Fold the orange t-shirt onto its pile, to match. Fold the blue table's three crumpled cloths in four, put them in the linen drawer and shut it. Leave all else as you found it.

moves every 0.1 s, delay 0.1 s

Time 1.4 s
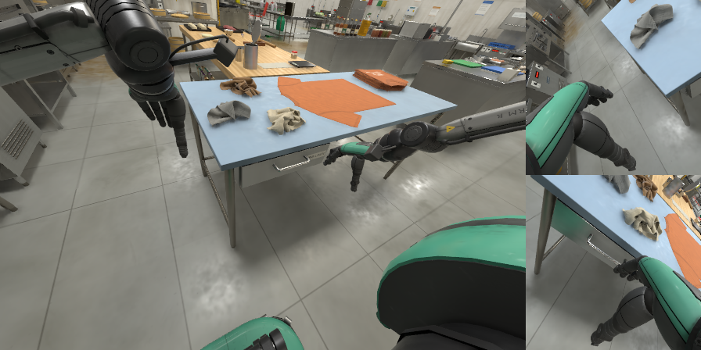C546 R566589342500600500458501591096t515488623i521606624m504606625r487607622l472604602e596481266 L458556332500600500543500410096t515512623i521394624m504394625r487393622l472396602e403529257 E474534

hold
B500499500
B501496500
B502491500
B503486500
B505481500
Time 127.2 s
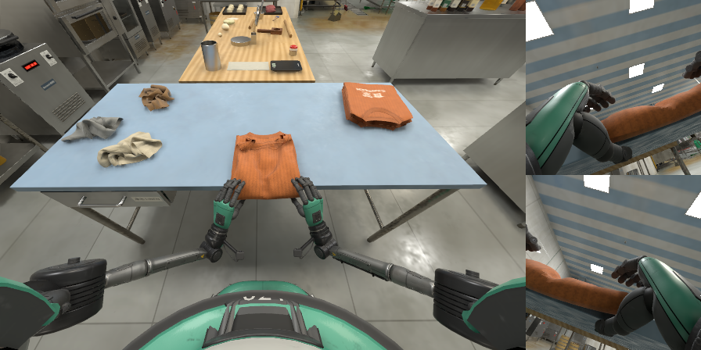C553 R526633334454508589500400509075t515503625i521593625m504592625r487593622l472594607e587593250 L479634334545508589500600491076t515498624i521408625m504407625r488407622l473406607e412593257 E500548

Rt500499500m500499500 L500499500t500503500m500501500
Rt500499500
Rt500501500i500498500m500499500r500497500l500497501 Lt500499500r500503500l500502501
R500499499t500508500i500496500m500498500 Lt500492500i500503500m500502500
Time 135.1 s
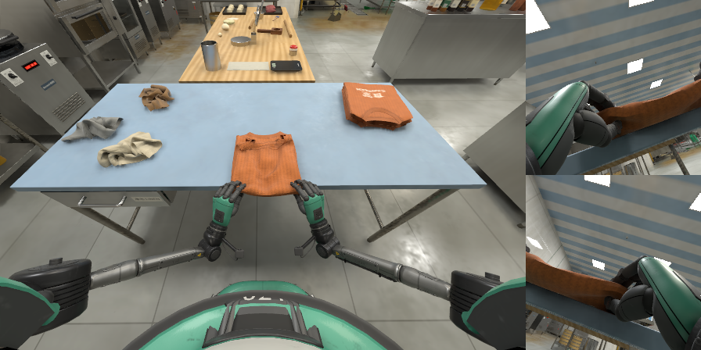C553 R525629335454512588500401514003t516541623i521560626m504559625r488555622l473556609e592591249 L479629335545512588500599486004t517458622i521440626m505439624r487443622l472442609e406591256 E500548

R501491503496500500500t501518492 L499491504495500500500r500502500
R500490504495500500500l500499500 L500490504495500500500
R500489505494500500500 L500489504495500500500
R500487505494500500500 L500488504495500500500
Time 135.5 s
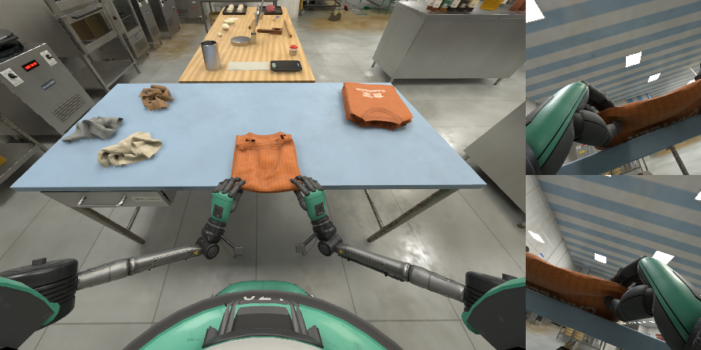C553 R525625336454519587500402522003t517541623i522560626m504559625r488555622l473555609e597587248 L479625336545519587500598478004t517458622i521440626m504439624r488443622l472442609e401587256 E500548

R501485505495500500500 L500486505494500500500
R500484505494500500500 L500484506494500500500
R500484506494500500500 L500483506494500500500t501484493
R501483507493500500500 L500482507493500500500
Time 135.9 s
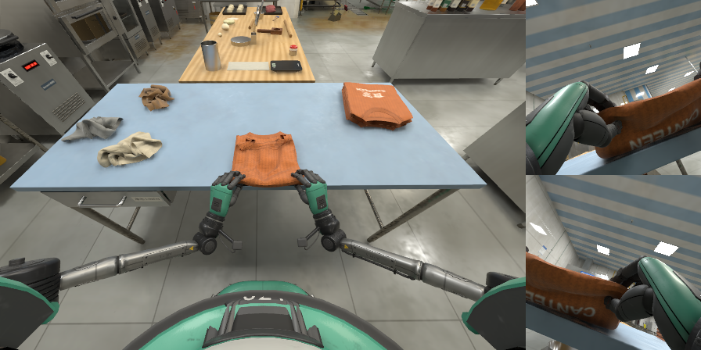C553 R525619339455527585500405530003t517541623i522560626m504559625r488555622l473555609e602583247 L479619339545527585500595470004t517458622i521440626m504439624r487444622l472442609e396584255 E500548

R500481508493500500500 L500481508493500500500
R500479509493500500500 L500480508493500500500
R501477510492500500500 L499477510492500500500
R501474512492500500500 L500475512492500500500
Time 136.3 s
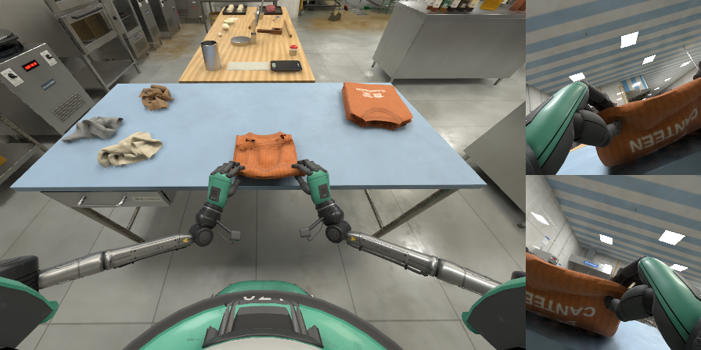C553 R525613342455535582500408539003t517541623i522560626m504559625r488555622l473555609e605580246 L479613341545535582500592461004t517458622i521440626m504439624r487444622l472442609e393581255 E500548

R500472514492500500500 L500472514492500500500e490485506
R500470516492500500500 L500470516492500500500
R500468516491500500500e508486507 L500468517491501500500
R500466516491500500500e508485510 L500467516491501500500
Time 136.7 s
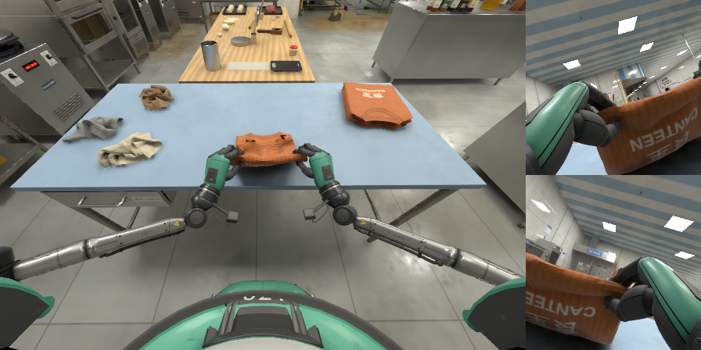C553 R526600348455546576500414551003t517541623i522559626m504559625r488555622l473555609e610574248 L479600348545546577500586449004t517458622i521440626m504439624r487444622l472442609e388573258 E500548

R500464516491500500500e507484512 L499465516492500500500
R500465515491500500500e506482514 L500465515492500500500
R500464513491500500500e507478515 L500465513491500500500
R500465510491500500500e507476515 L500465510491500500500
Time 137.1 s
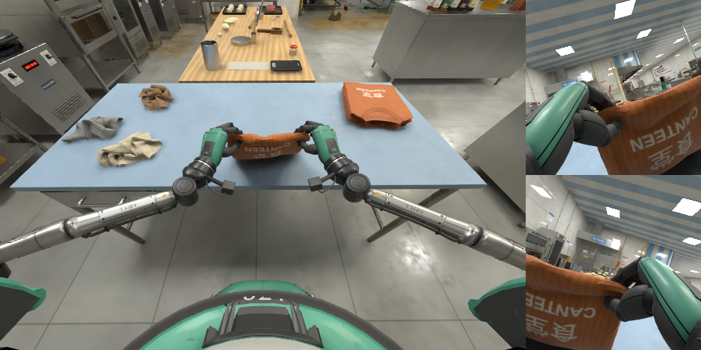C553 R526586355455555570499422562003t516541623i522559626m504559625r488555622l473555609e613566253 L479586355545555570500579438004t517458622i521440626m504439624r487444622l472442609e385566262 E500548

R500467506492500500500e507475513 L500466507492500500500
R500468503493500500500 L499467504492500500500
R500468502494500500500 L499469501494500500500
R500469500495500501500 L500470500495500500500
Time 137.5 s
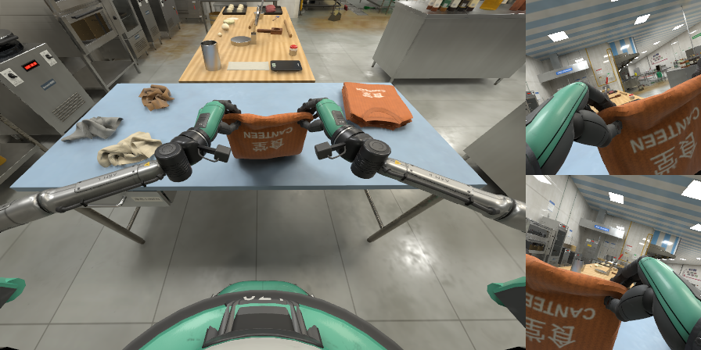C553 R526572357455563563499429570003t516541623i522559626m504559625r488555622l473555609e615556258 L479572357545563563500571429004t517458622i521440626m504439624r487444622l472442609e383557267 E500548

R500470500496500501500 L500470500496499500500
R500470499496500500500 L500470500496500500500
R500471499496500500500 L500472499497500500500
R500472499497500500500 L500472498497500500500e498483505
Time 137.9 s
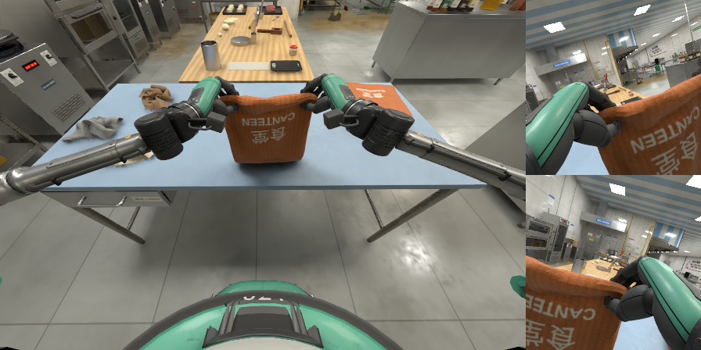C553 R525561357454566560500433574003t516541623i522559626m504559625r488555622l473555609e616551260 L479561357545566560500567426004t517458622i521440626m504439624r487444622l472442609e383552269 E500548

R500473498497500500500 L499473498497500500500
R500474497497500500500r500498500 L500474498497500500500
R500475496497500500500 L500476497497500500500
R500476497498500500500 L500477497498500500500
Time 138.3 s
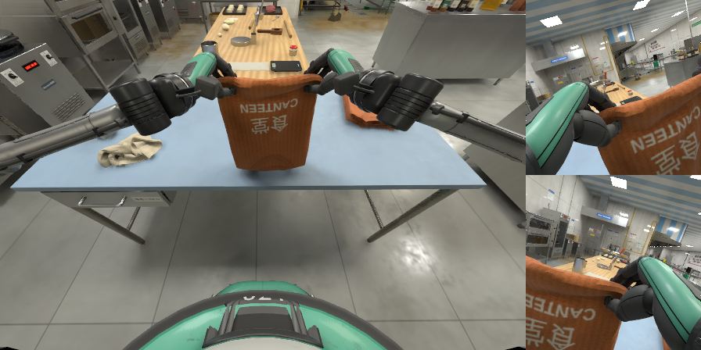C553 R525549356454569556500437578003t516541623i522559626m504559625r488555622l473555609e617544262 L479549356545569556500563422004t516458622i521440626m504439624r487444622l472442609e382545271 E500548

R500478497498500500500 L499478497498500500500
R499479496498500500500e499488504 L500479496498500500500
R500481495498500500500 L500481496498500500500
R500482496498500500500 L500483496498500500500
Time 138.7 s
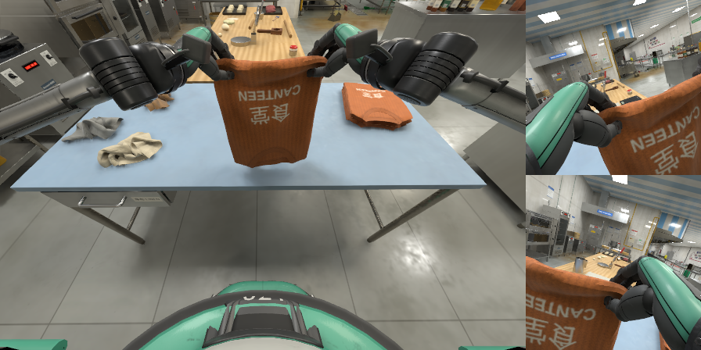C553 R525540354454571554500439580003t516541623i522559626m504559625r488554622l473555609e617540263 L479540354545571554500560420004t516458622i521440626m504439624r487444622l472442609e382541272 E500548

R500485496498500500500 L500485496498500500500
R500486496 L500486497
R500488496499500500500m501494498 L500488497499500500500
R500491497 L499491497
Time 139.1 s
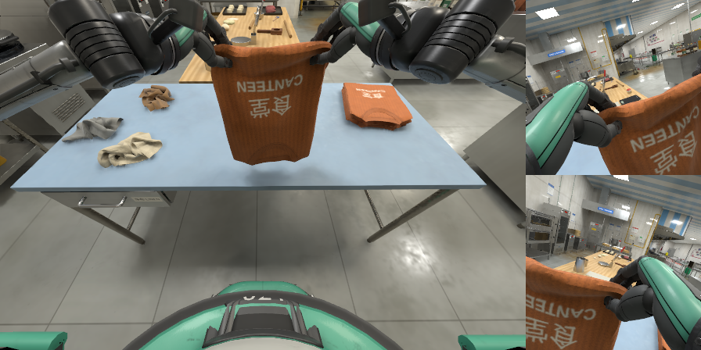C553 R525534353455572552500441581003t516541623i522559626m504559625r488554622l473555609e617538264 L479534353545572552500559419004t516458622i521440626m504439624r487444622l472442609e383539273 E500548

R500493498499500500500 L500493498499500500500
R500495499 L500495499
Rt501519492
hold
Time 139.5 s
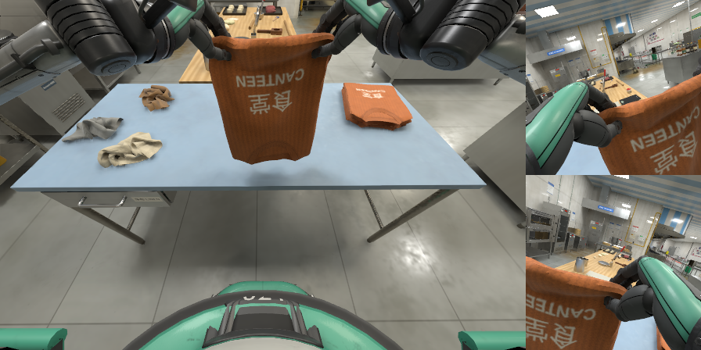C553 R525531352455573551500442582003t517541623i522559626m504559625r488554622l473555609e617537265 L479531352545573551500558418004t516458622i521440626m504439624r487444622l472442609e383538274 E500548

hold
Ri498486495
hold
hold
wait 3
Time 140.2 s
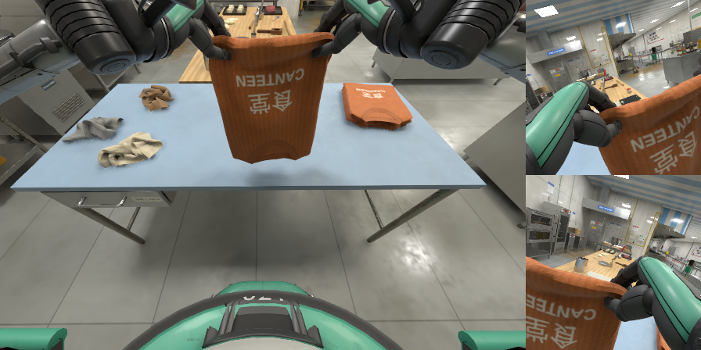C553 R525531352455573551500442582003t516541623i520559626m504559625r488554622l473555609e617537264 L479531352545573551500557418004t516458622i521440626m504439624r487444622l472442609e383538274 E500548

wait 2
R500499499 L500499499
R500498499
Re500502502 L500498499e499499501
Re500506504 Le500502503
Re499510505 Le501508505
R500497500e499510506 Le501510507
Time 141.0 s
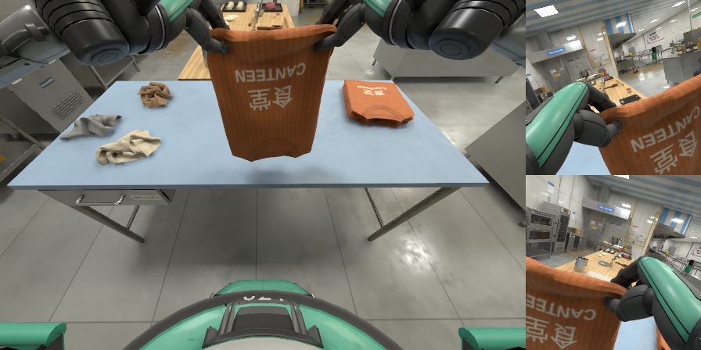C553 R525528351455573551500442582003t516541623i520559626m504559625r488554622l473555609e617536265 L479528351545573551500557418004t516458622i521440626m504439624r487444622l472442609e383536274 E500548

Re499512508 L500498500e501511508
Re498515509 Le502514509
Re498514509 Le502513509
Re498514510 Le502513509
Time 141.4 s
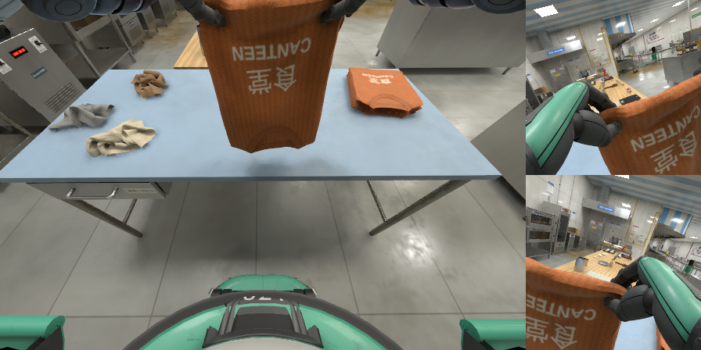C555 R525518348455573551500442582003t516541623i520559626m504559625r488554622l473555609e616532265 L479519348546573551500557418004t516458622i521440626m504439624r487444622l472442609e384532274 E500548

Re498516511 Le503514511
R500498499e497516512 L499498500e504515512
Re497516513 Le504515512
Re496516513 L500499500e504514512
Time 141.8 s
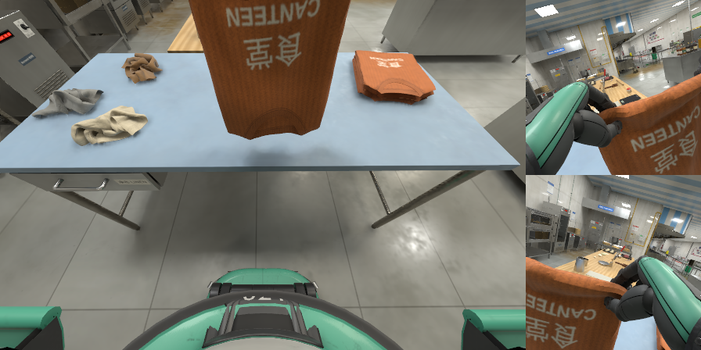C558 R525508343455573551500442582003t516541623i520559626m504559625r488554622l473555609e615528265 L479508343546573551500557418004t516458622i521440626m504439624r487444622l472442609e385527274 E500548

R500499499e497514511 Le504512511
R500499499e497510509 Le503509509
Re498508507 L500500500
R500501500
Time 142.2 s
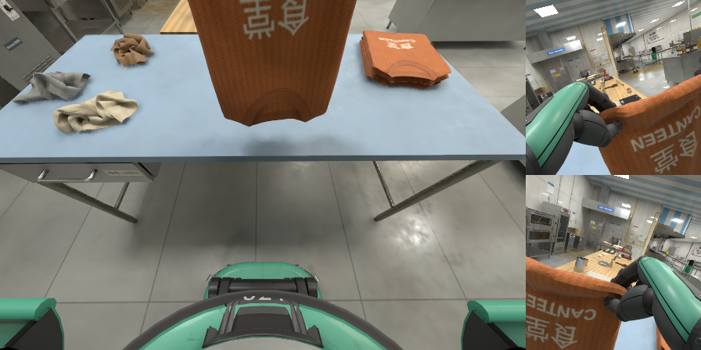C560 R525500340455573551500442582003t516541623i520559626m504559625r488554622l473555609e614525265 L479500340546573551500557418004t516458622i521440626m504440624r487444622l472442609e386523274 E500548

R500500500e499504503 Le501503503
Re500502501
hold
hold
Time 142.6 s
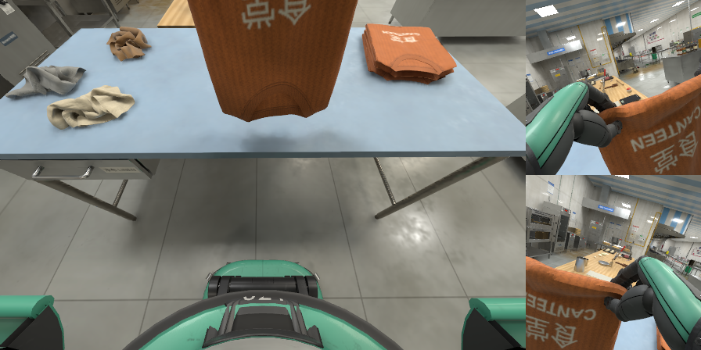C560 R525498339455573552500442582003t516541623i520559626m504559625r488554622l473555609e613524266 L479498339546573551500558418004t516458622i521440626m504439624r487444622l472442609e386523274 E500548

hold
hold
hold
B500499500
B503496499
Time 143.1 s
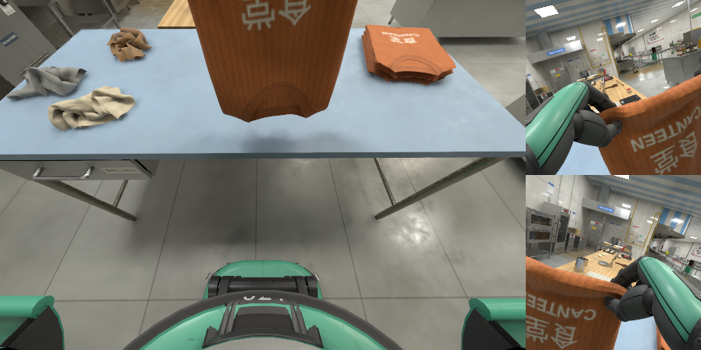C560 R525498339455573551500442582003t516541623i520559626m504559625r488554622l473555609e613524266 L479498339546573551500557418004t516458622i521440626m504439624r487444622l472442609e386523274 E500548

B507489498
B511481496
B515474495
B519468493
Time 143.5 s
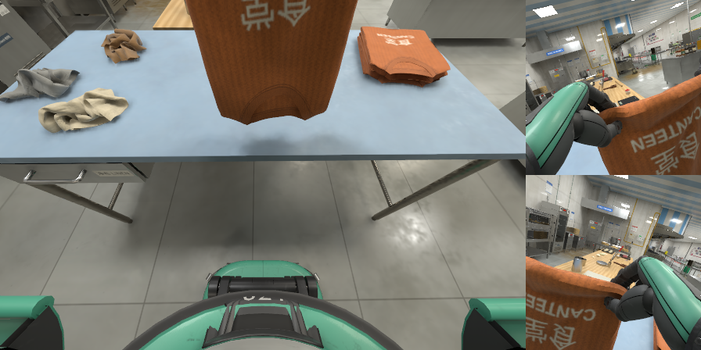C560 R525498339455573552500442582003t516541623i520559626m504559625r488554622l473555609e614524266 L479498339546573551500557418004t516458622i521440626m504439624r487444622l472442609e387523274 E500548

B523462492
B526456491
B529452490
B531447489
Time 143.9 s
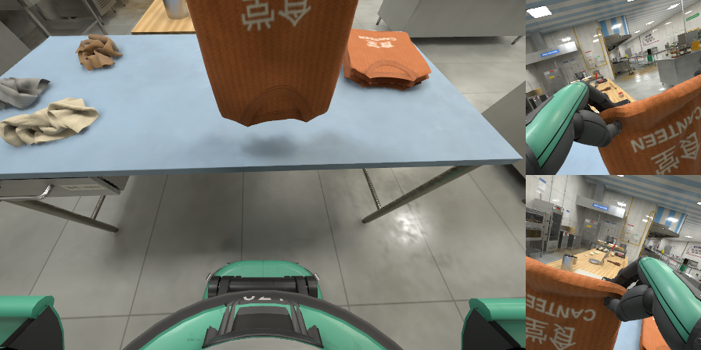C560 R525498339455573552500442582003t516541623i520559626m504559625r488554622l473555609e611524265 L479498339546573551500557418004t516458622i521440626m504440624r487444622l472442609e384523272 E500548

B534444488
B535441487
B536439487
B537437487
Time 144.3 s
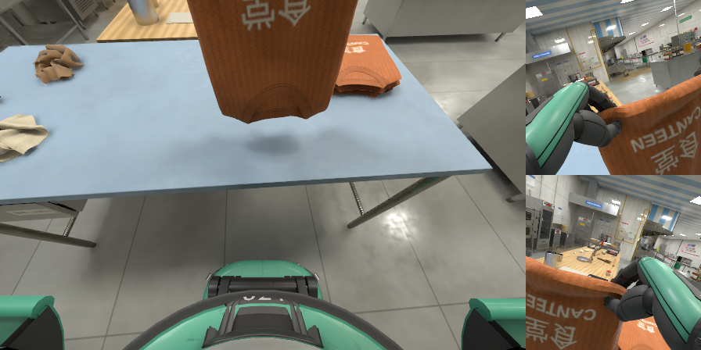C560 R525498339455573551500442582003t516541623i520559626m504559625r488554622l473555609e614524266 L479498339546573551500557418004t516458622i521440626m504440624r487444622l472442609e387523274 E500548

B537437487
B537438487
B536440487
B535442488
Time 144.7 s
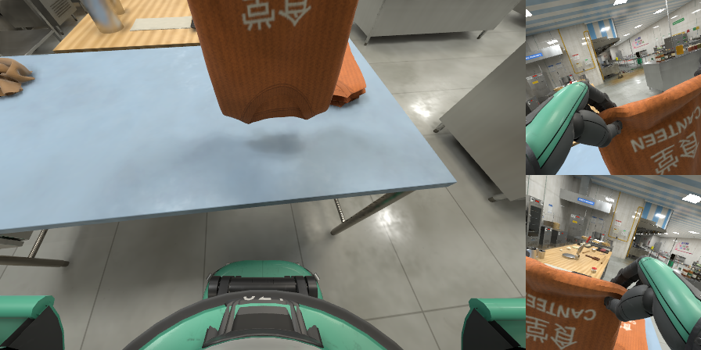C560 R525498339455573551500442582003t516541623i520559626m504559625r488554622l473555609e610524264 L479498339546573551500557418004t517458622i521440626m504440624r487444622l472442609e383523271 E500548

B533445488
B530448489
B527453490
B525458492
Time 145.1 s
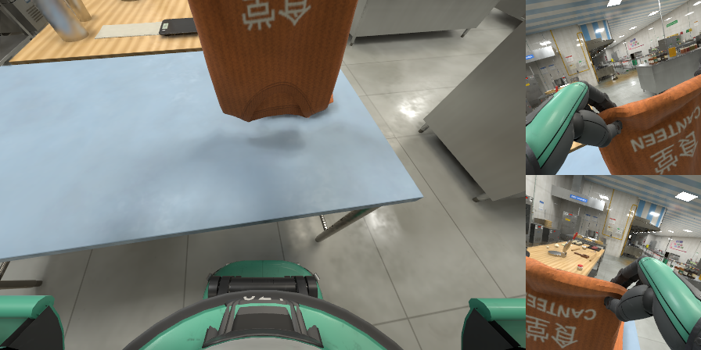C560 R525498339455573551500442582003t516541623i520559626m504559625r488554622l473555609e613524266 L479498339545573551500557418004t517458622i521440626m504440624r487444622l472442609e386523274 E500548

B522464493
B518470494
B514477495
Rm500494497 B510484496
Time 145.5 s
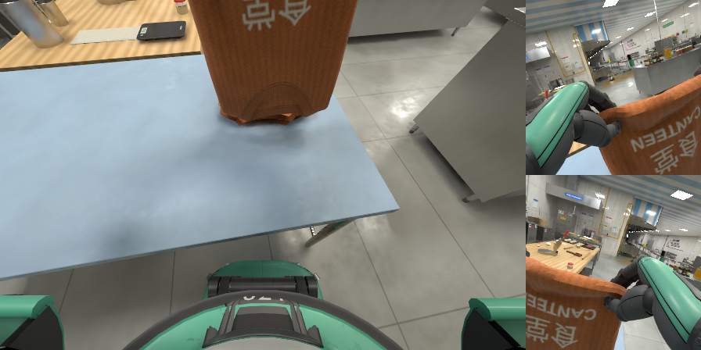C560 R525498339454573551500442582003t516541623i520559626m504559625r488554622l473555609e613524266 L479498339545573551500557418004t517458622i521440626m504440624r487444622l472442609e386523274 E500548

B505491498
hold
hold
hold
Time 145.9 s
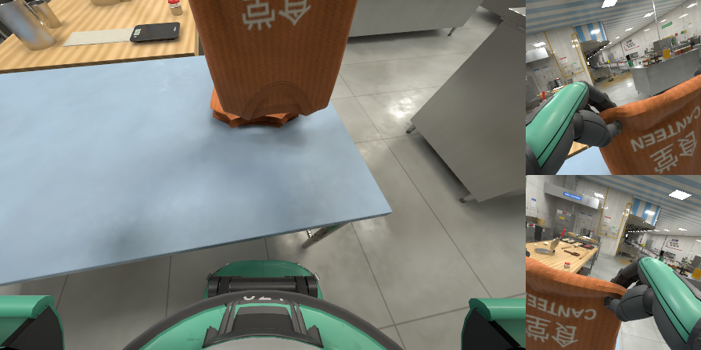C560 R525498339455573551500442582003t516541623i520559626m504558625r488554622l473555609e614524266 L479498339546573551500557418004t517458622i521440626m504440624r487444622l472442609e386523274 E500548

hold
hold
hold
hold
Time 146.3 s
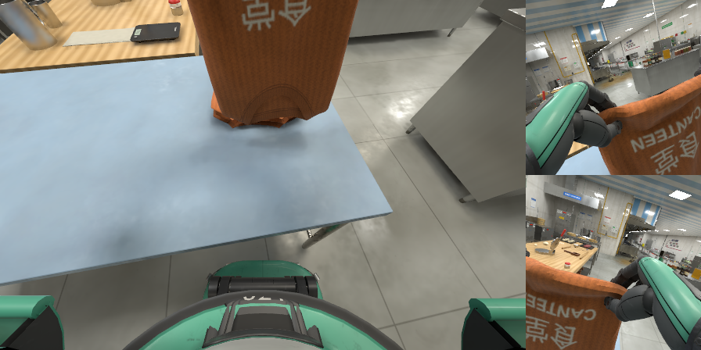C560 R525498339455573551500442582003t516541623i520559626m504558625r488554622l473555609e613524266 L479498339546573551500557418004t517458622i521440626m504440624r487444622l472442609e386523274 E500548

hold
hold
hold
hold
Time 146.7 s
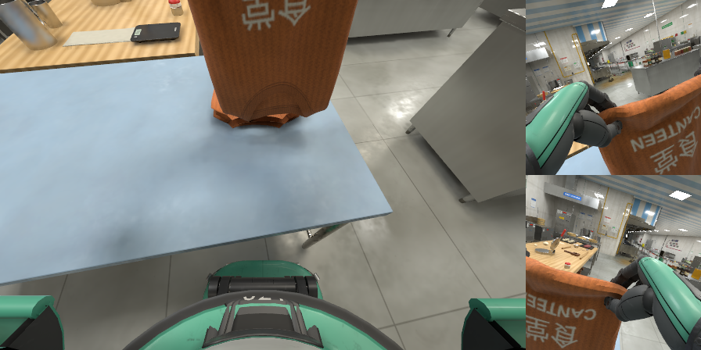C560 R525498339455573551500442582003t516541623i520559626m504558625r488554622l473555609e614524266 L479498339546573551500557418004t517458622i521440626m504440624r487444622l472442609e386523274 E500548

hold
hold
hold
hold
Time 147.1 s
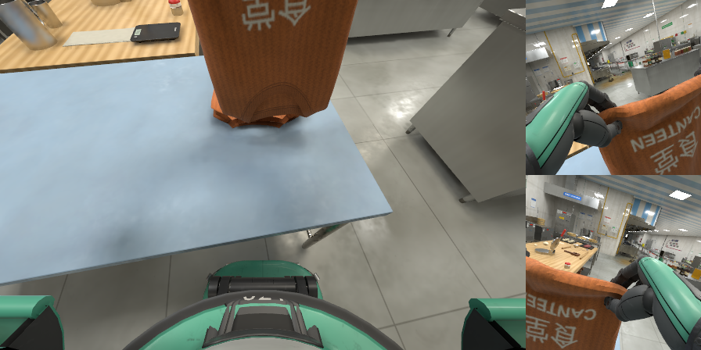C560 R525498339455573551500442582003t516541623i520559626m504558625r488554622l473555609e614524266 L479498339546573551500557418004t517458622i521440626m504440624r487444622l472442609e386523274 E500548

hold
hold
hold
hold
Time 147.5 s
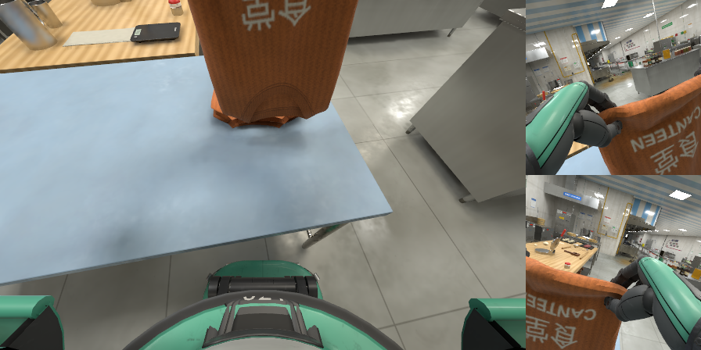C560 R525498339455573551500442582003t516541623i520559626m504558625r488554622l473555609e614524266 L479498339546573551500557418004t517458622i521440626m504440624r487444622l472442609e386523274 E500548

hold
hold
hold
hold
B506503500
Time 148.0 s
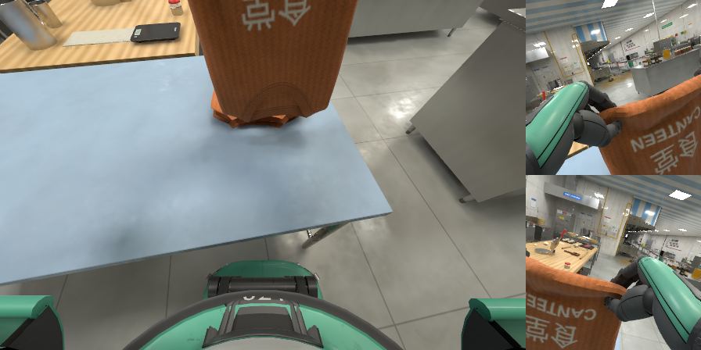C560 R525498339455573551500442582003t516541623i520559626m504558625r488554622l473555609e614524266 L479498339546573551500557418004t517458622i521440626m504440624r487444622l472442609e386523274 E500548

B514507500
B521511500
B523512500
B520510500
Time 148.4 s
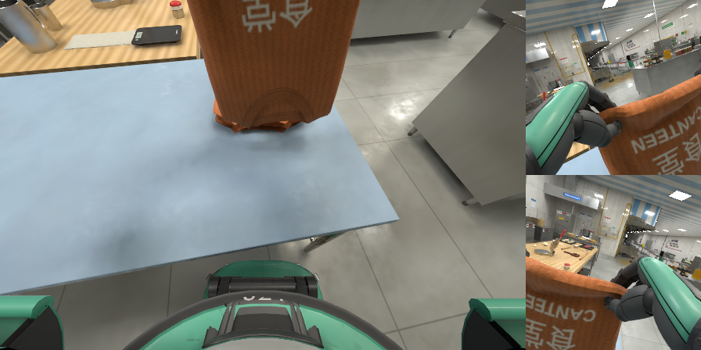C560 R525498339455573551500442582003t516541623i520559626m504558625r488554622l473555609e614524266 L479498339546573551500557418004t517458622i521440626m504440624r487444622l472442609e386523274 E500548

B511505500
hold
hold
hold
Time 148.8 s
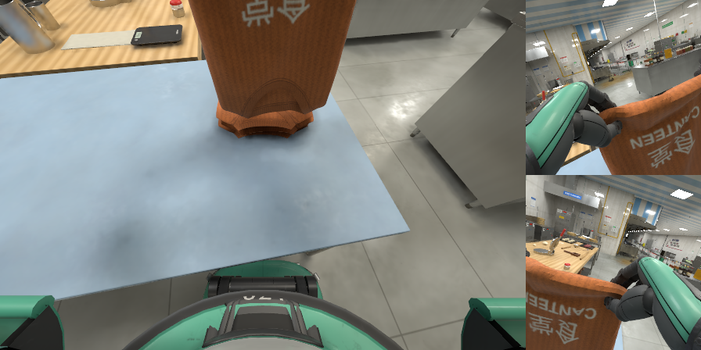C560 R525498339455573551500442582003t516541623i520559626m504558625r488554622l473555609e613524266 L479498339546573551500557418004t517458622i521440626m504440624r487444622l472442609e386523274 E500548

hold
hold
hold
hold
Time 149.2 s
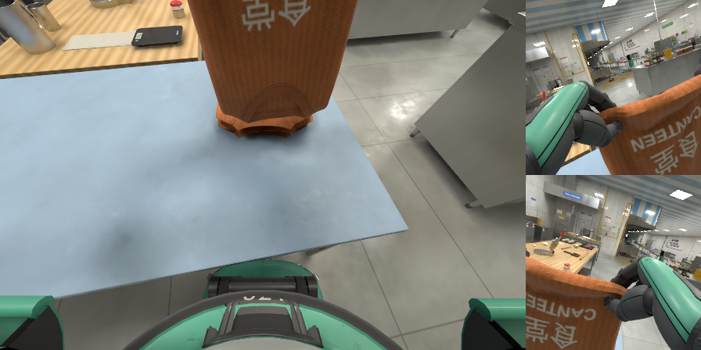C560 R525498339455573551500442582003t516541623i520559626m504558625r488554622l473555609e614524266 L479498339546573551500557418004t517458622i521440626m504440624r487444622l472442609e387523274 E500548

hold
hold
hold
hold
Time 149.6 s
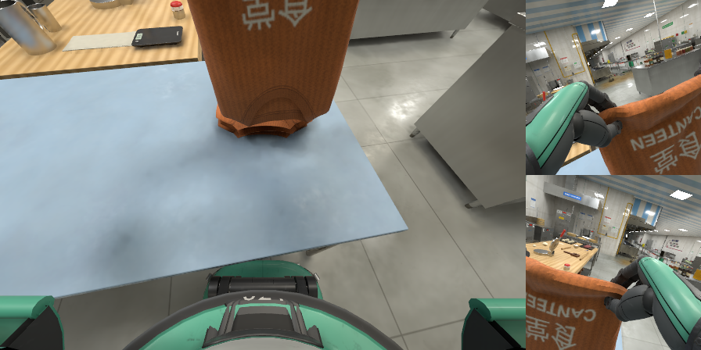C560 R525498339455573551500442582003t516541623i520559626m504558625r488554622l473555609e614524266 L479498339546573551500557418004t517458622i521440626m504440624r487444622l472442609e386523274 E500548

hold
hold
hold
hold
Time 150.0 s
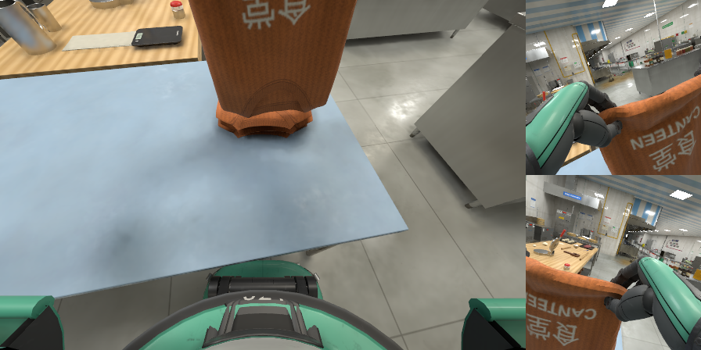C560 R525498339455573551500442582003t516541623i520559626m504558625r488554622l473555609e613524266 L479498339546573551500557418004t517458622i521440626m504440624r487444622l472442609e386523274 E500548

hold
hold
hold
hold
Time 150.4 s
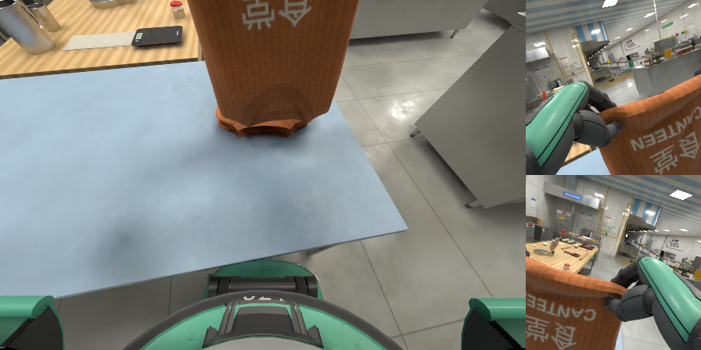C560 R525498339455573551500442582003t516541623i520559626m504558625r488554622l473555609e614524266 L479498339546573551500557418004t517458622i521440626m504440624r487444622l472442609e386523274 E500548

hold
hold
hold
hold
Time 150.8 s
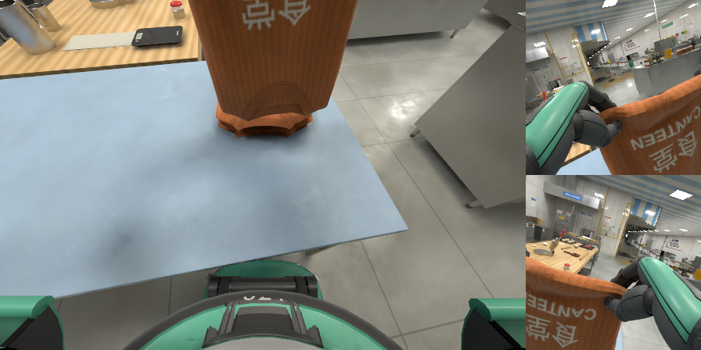C560 R525498339455573551500442582003t516541623i520559626m504558625r488554622l473555609e614524266 L479498339546573551500557418004t517458622i521440626m504440624r487444622l472442609e386523274 E500548

hold
hold
hold
hold
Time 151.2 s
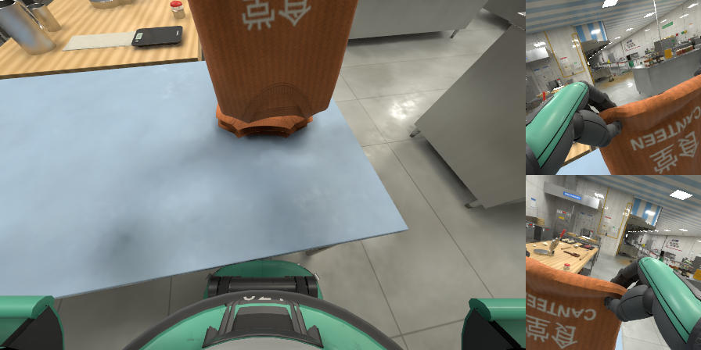C560 R525498339455573551500442582003t516541623i520559626m504558625r488554622l473555609e614524266 L479498339546573551500557418004t517458622i521440626m504440624r487444622l472442609e386523274 E500548

hold
hold
hold
hold
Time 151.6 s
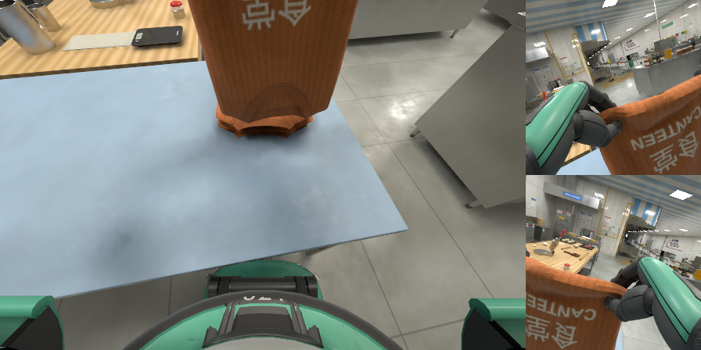C560 R525498339455573551500442582003t516541623i520559626m504558625r488554622l473555609e614524266 L479498339546573551500557418004t517458622i521440626m504440624r487444622l472442609e386523274 E500548

hold
hold
hold
hold
hold
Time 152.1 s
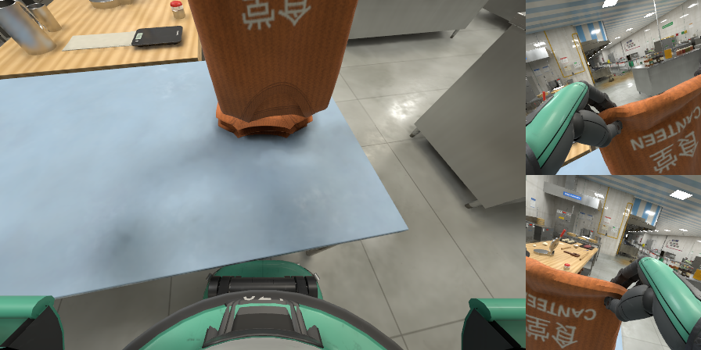C560 R525498339455573551500442582003t516541623i520559626m504558625r488554622l473555609e614524266 L479498339546573551500557418004t517458622i521440626m504440624r487444622l472442609e386523274 E500548

R498501499 L498501499
R496503499 L496503499
R494506499 L494506499
R493507500 L492507499
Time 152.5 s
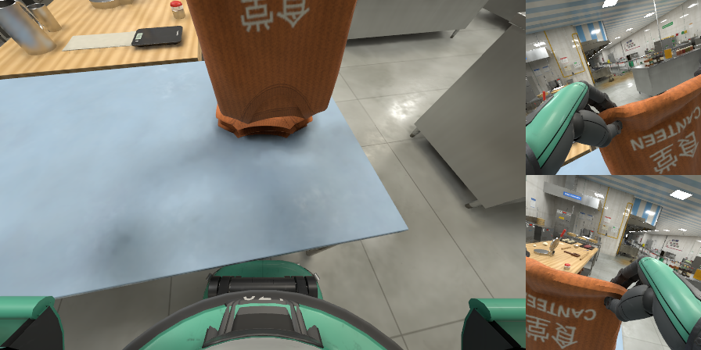C560 R524499339455573551500442582003t516541623i520559626m504558625r488554622l473555609e613525267 L478499339546573551500557418004t517458622i521440626m504440624r487444622l472442609e385524273 E500548

R492508500 L492508500
R491509501 L492509501
R492511502 L493510502
R494511503 L494511503
